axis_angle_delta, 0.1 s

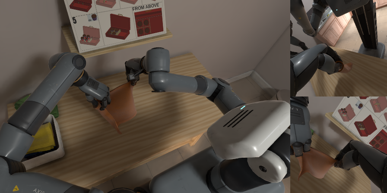R 518 -14 1147, -1 6 -100, 100 4 -1, 0, tips 16 37 125, 24 52 125, 6 52 127, -13 47 121. L 492 139 1091, 1 0 -100, 58 81 0, 0, tips 18 -43 122, 24 -57 125, 6 -54 124, -13 -50 121. Base. Camera 66 227 1757, 48 -34 -81, -46 -88 10

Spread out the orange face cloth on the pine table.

right position: -0.1 -0.1 0.2; rotation: -0.80 0.19 -0.57 0.9; gripper: 0.0; thumb: 0.7 4.2 -2.2; index: -0.2 -2.4 -1.1; middle: 0.0 -1.5 -0.8; ring: 0.0 0.0 0.0
left position: 0.0 -0.5 0.0; rotation: 0.32 -0.57 -0.76 0.1; thumb: -0.1 0.7 0.1; index: 0.0 -0.1 0.0; middle: 0.0 -0.5 0.1; ring: -0.1 -0.8 0.0
base: 0.0 0.0 0.0
